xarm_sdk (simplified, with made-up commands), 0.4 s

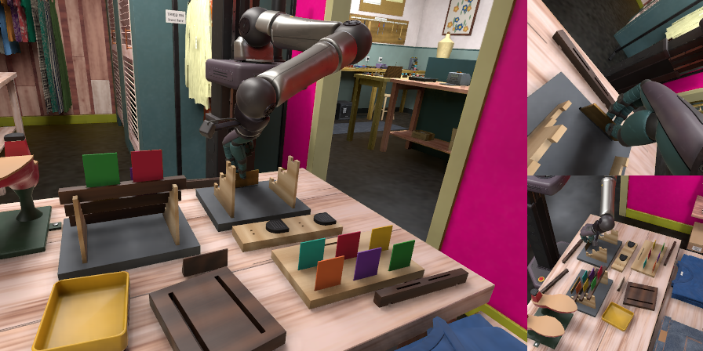R 375 -209 58, -2 26 -97, -100 0 2, 0, tips 15 39 125, 24 55 125, 6 52 126, -10 43 56, -22 42 51. Base. Camera 1051 -581 355, -78 51 -36, 52 85 6
arm.set_servo_cartesian([375.1, -208.6, 58.2, 178.8, 15.0, -90.3])
arm.set_gripper_position(0)
arm.move_thumb(14.7, 39.5, 124.5)
arm.move_index(23.5, 54.5, 125.0)
arm.move_middle(5.9, 52.4, 125.6)
arm.move_ring(-10.3, 43.0, 56.2)
arm.move_little(-22.0, 41.6, 50.8)
base.move(0.0, 0.0, 0.0)

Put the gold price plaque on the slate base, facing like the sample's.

arm.set_servo_cartesian([375.3, -210.7, 51.9, 178.9, 14.6, -90.3])
arm.set_gripper_position(2)
arm.move_thumb(14.6, 57.2, 117.7)
arm.move_index(21.8, 46.2, 121.5)
arm.move_middle(4.9, 40.4, 118.6)
arm.move_ring(-10.7, 42.4, 56.0)
arm.move_little(-21.3, 40.8, 51.5)
base.move(-0.1, 0.0, 0.0)
